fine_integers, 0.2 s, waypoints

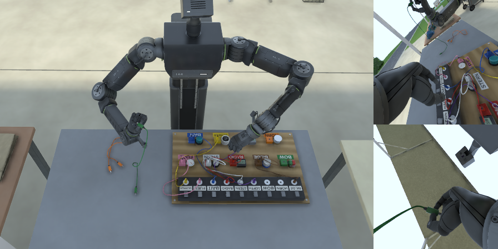R 487 -226 425, 70 3 71, -62 51 59, 4, tips 15 25 91, 16 46 92, 6 38 53, -9 36 47, -18 35 43. L 481 178 237, -1 -5 -100, -31 95 -4, 15, tips 13 -20 104, 13 -59 105, 5 -37 62, -8 -34 56, -18 -33 50. Base. Camera 1261 -97 1436, -61 4 -79, 4 100 3
48687,-22623,42533,3809,7171,9960,384,1520,2531,9072,1555,4561,9183,562,3788,5282,-879,3580,4737,-1829,3476,4319,48056,17787,23657,4842,-30904,732,1541,1272,-1978,10447,1309,-5881,10521,538,-3676,6246,-805,-3397,5567,-1780,-3282,4977,0,0,0

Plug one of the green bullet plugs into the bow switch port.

49224,-17054,37811,4579,8093,10770,45,1528,2944,8859,1681,3908,8825,561,3741,5309,-906,3607,4793,-1776,3439,4453,49987,9264,28859,10552,-27444,1767,1553,1260,-1901,10442,1293,-5983,10512,532,-3701,6114,-803,-3388,5531,-1765,-3274,4947,-12,70,-5
